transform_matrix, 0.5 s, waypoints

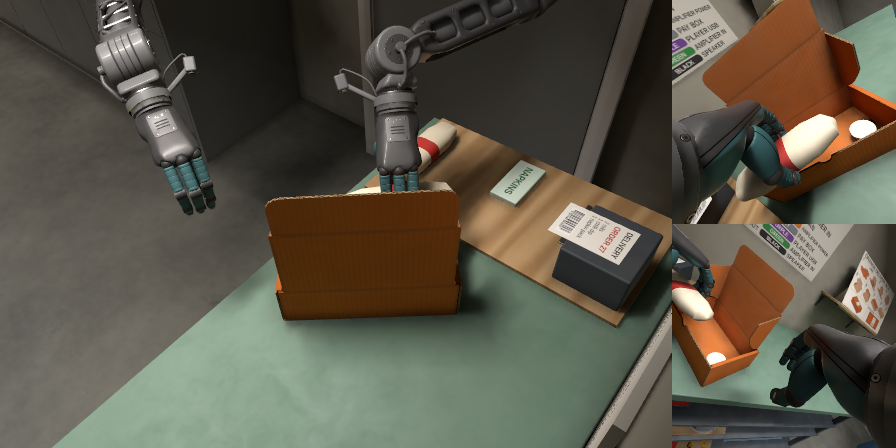R 584 -145 1008, 21 15 -97, 79 56 26, 40, tips 15 19 124, 21 74 125, 4 74 125, -12 74 121. L 531 140 953, 16 3 -99, -98 -14 -16, 52, tips 15 -10 125, 21 -78 125, 4 -77 125, -13 -75 122. Base. Camera 1167 187 1608, -66 -15 -74, -13 99 -8
right matrix: -0.581 0.787 0.209 0.584 0.814 0.560 0.152 -0.145 0.002 0.258 -0.966 1.008; gripper: 0.040; thumb: 0.015 0.019 0.124; index: 0.021 0.074 0.125; middle: 0.004 0.074 0.125; ring: -0.012 0.074 0.121
left matrix: 0.146 -0.976 0.159 0.531 -0.989 -0.144 0.026 0.140 -0.003 -0.161 -0.987 0.953; gripper: 0.052; thumb: 0.015 -0.010 0.125; index: 0.021 -0.078 0.125; middle: 0.004 -0.077 0.125; ring: -0.013 -0.075 0.122
base: 0.000 0.000 0.000

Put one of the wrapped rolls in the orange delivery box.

right matrix: -0.581 0.787 0.209 0.584 0.814 0.560 0.153 -0.145 0.003 0.259 -0.966 1.008; thumb: 0.015 0.020 0.124; index: 0.022 0.074 0.126; ring: -0.012 0.075 0.121
left matrix: 0.107 -0.928 0.356 0.588 -0.994 -0.100 0.038 0.080 0.000 -0.358 -0.934 0.944; gripper: 0.038; thumb: 0.015 -0.033 0.122; index: 0.021 -0.066 0.123; middle: 0.004 -0.069 0.123; ring: -0.013 -0.072 0.121
